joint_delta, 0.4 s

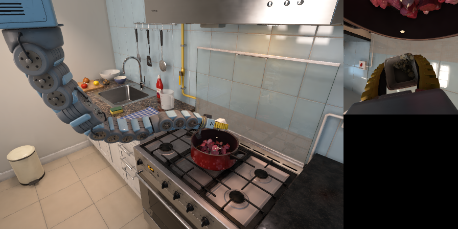R joints 32 9 -13 18 -22 -10 -25, 847 -228 1048, 86 -35 -37, 22 91 -35, 60. Torso joints 433. Base. Camera 16 -794 1621, 56 69 -45, 77 -64 -3

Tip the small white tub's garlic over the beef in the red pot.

R541493495479561576569496 B500500500
